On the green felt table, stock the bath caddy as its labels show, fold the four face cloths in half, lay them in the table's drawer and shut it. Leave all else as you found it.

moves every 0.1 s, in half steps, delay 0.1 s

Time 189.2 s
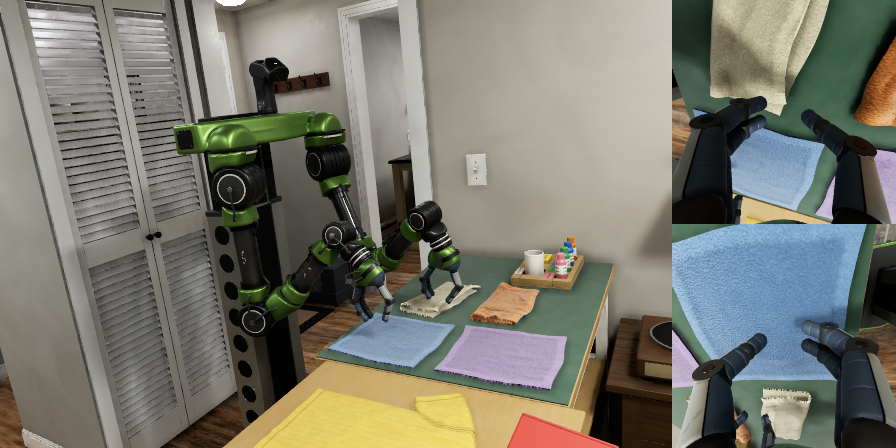C512 R509633568506600497420507560037t500472646i512527647m488527647e426634592 L557635596484598513583521448038t500528646i512473647m488473647e508626654

B500460500
L505504512499500502500 B500472500
B500484500
R499502502 B500494500
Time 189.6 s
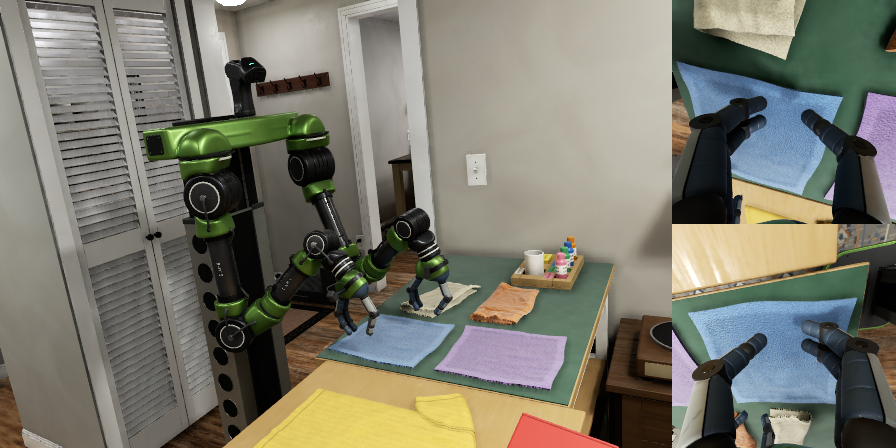C512 R501633555506600496420507560037t500472646i512527647m488527647e419634580 L549635584483598512582521447038t500528646i512473647m488473647e500626643

hold
hold
hold
hold
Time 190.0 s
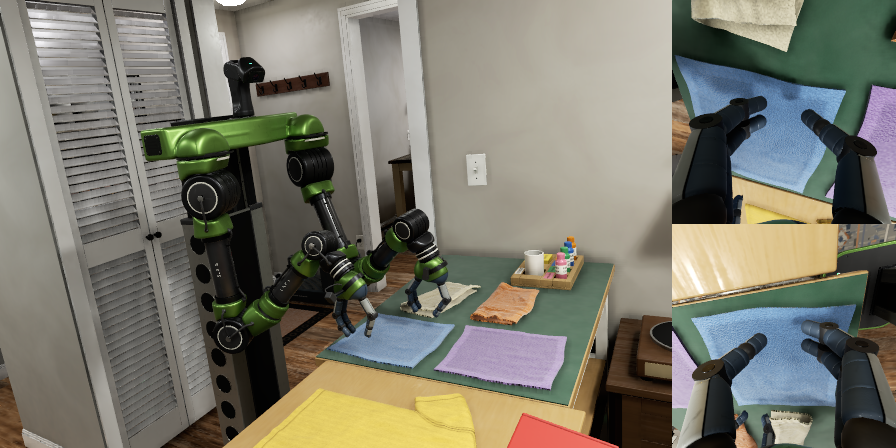C512 R501633555506600496420507560037t500472646i512527647m488527647e419634580 L549635584483598512582521447038t500528646i512473647m488473647e500626643

hold
R504504502 L492502503497500496500
R510508503501500503500 L485504508497500494500
R517514502503500504500 L474506511494502490500
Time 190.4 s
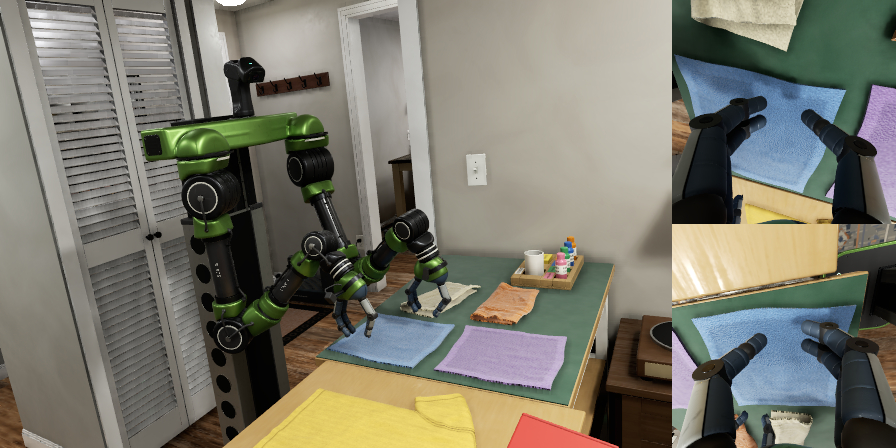C512 R502633555505600496420507560037t500472646i512527647m488527647e419634580 L548635583484598511583519447038t500528646i512473647m488473647e499627644

R521518502503500504500 L468508513490502488500
R524520501503500504500 L463512515488502485500
R524524501504500505500t500501500i500499500m500499500 L462514516486502484500t500499500i500501500m500501500
R522526500503500506500 L461518518487502482500
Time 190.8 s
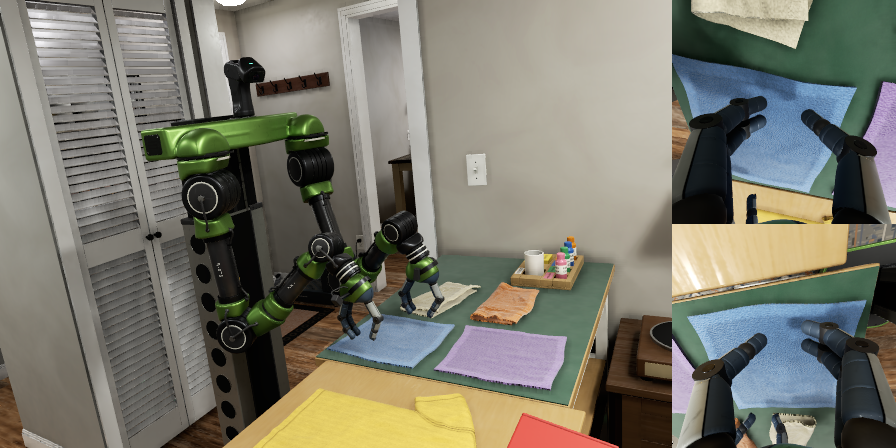C512 R505636555503600498420504560037t500472646i512527647m488527647e422634579 L544636585491599506583511446038t500528646i512473647m488473647e492630650

R521530499503500506500 L465520520489502483500
R519530499 L469524520
R516528499 L473526517
R512526499 L479524514
